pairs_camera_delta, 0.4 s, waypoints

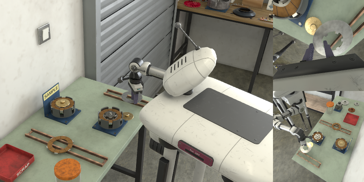R -12 49 1942, -5 83 55, -33 -53 78, 33. Base. Camera 1202, 6 -84 -55

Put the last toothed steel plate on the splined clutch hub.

position x=-79 y=+45 z=-105 rotation rx=+0.4 ry=-10.0 rz=-6.3 grip=-32 | base forward=+0 left=+0 turn_left=+0.0
